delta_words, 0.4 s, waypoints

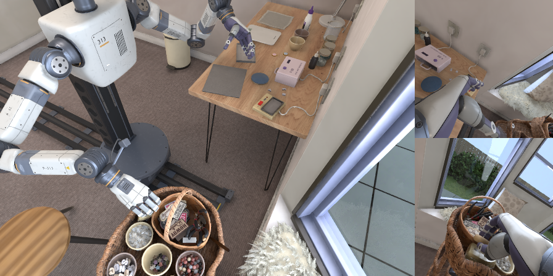R -173 750 321, 34 94 -4, 77 -31 -57, 12, tips 15 35 124, 21 63 125, 4 62 125, -13 58 122, -28 60 109. L 130 569 887, -12 49 -86, -95 -32 -5, 96, tips 15 12 123, 21 -106 124, 4 -106 125, -13 -107 122, -28 -104 102. Base. Camera 1591, 0 79 61, 100 0 0

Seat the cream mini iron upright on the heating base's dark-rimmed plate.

R left 2 up 11 ccw 2 close 12t501514495i500493498m500495498r501498499l500500500 L right 0
